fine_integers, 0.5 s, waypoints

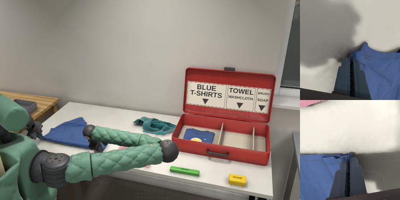R 564 -189 26, 46 1 -89, -89 0 -46, 3. L 563 265 25, 47 0 -88, 88 0 47, 3. Base. Camera -817 -1023 1146, 84 30 -44, 32 -95 -3
56450,-18864,2553,-19551,19442,-4717,333,56307,26454,2515,19445,19513,4887,321,0,0,0

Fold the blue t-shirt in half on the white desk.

56486,-18828,3036,-19550,19447,-4727,3233,56282,26434,2952,19442,19518,4893,3221,6,-2,0
